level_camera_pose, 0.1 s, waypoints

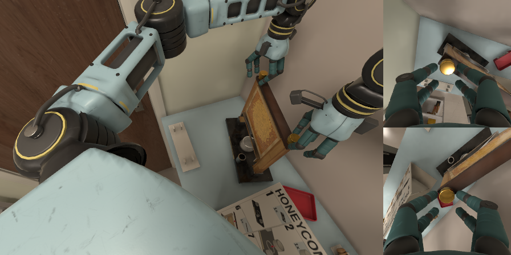R 278 339 178, -1 100 0, 54 1 84, 32, tips 19 -24 131, 19 24 131, -19 25 131, -19 -25 131. L 232 339 434, 0 100 0, 59 0 -81, 33, tips 18 25 131, 19 -25 131, -19 -24 131, -19 24 131. Base. Camera 1519, 0 84 55, 100 0 0
R569585295499600500554501584032t500500500i500500500m500500500r500500500 L558585358500600500559500419033t500500500i500500500m500500500r500500500 B500500500

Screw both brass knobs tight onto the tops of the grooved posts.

R569585295499600500554501584020t500507500i500495500m500495500r500505500 L558585359500600500558500419022t500494500i500505500m500505500r500495500
